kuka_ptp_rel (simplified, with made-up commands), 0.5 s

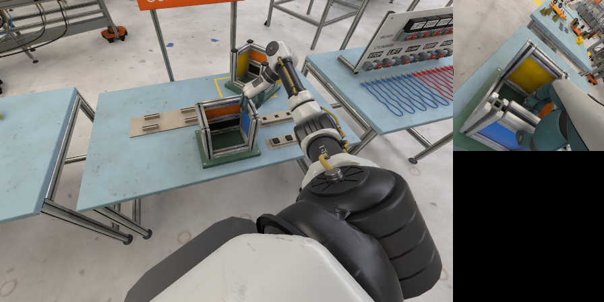R joints 35 45 68 77 -101 -76, 474 -467 234, 3 1 -100, 36 93 2, 22, tips 15 26 124, 24 63 125, 6 63 125, -10 43 56, -22 42 51. Torso joints 455. Base. Head -35 55. Camera 51 -48 766, 47 -33 -82, -57 -82 0

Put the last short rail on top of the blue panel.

PTP_REL {A1 -0.10, A2 -0.79, A3 -1.61, A4 -0.94, A5 0.76, A6 -1.54}
GRIP(6.8)
SET_middle({middle_x 0.4, middle_y 0.9, middle_z 1.1})
